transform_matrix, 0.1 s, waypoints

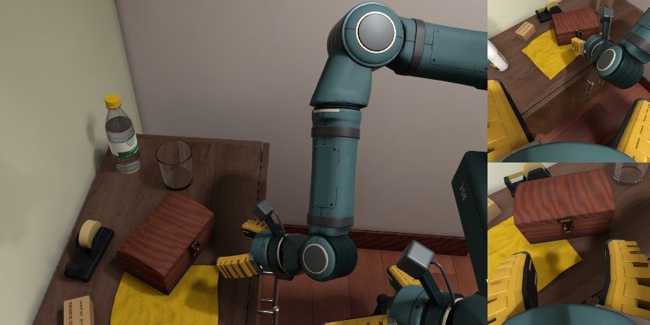R 597 28 908, 78 -34 -53, -40 -92 0, 61. L 424 229 1120, 66 -46 -60, -66 -74 -15, 87. Camera 527 502 1628, 8 -69 -72, -99 -12 0
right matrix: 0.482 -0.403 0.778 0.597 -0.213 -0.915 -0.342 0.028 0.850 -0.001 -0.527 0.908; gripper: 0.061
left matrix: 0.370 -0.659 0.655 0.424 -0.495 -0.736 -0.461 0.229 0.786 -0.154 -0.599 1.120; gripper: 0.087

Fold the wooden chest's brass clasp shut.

done
